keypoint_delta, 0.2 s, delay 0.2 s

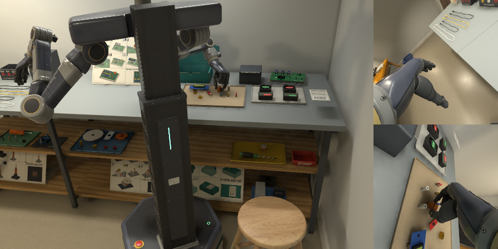R 132 712 1613, -21 93 -29, 82 0 -57, 10, tips 15 28 124, 15 65 125, 6 43 75, -10 40 66, -22 39 60. L -694 518 1344, 0 100 0, 96 0 -28, 96, tips 15 12 123, 21 -106 124, 4 -106 125, -13 -107 122, -28 -104 102. Base. Camera 1545, -3 50 87, 100 6 0

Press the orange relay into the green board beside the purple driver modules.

R500500500506500496494500504t499505500i500496500m500500500r500500500l500500500 L500500500 B500500500
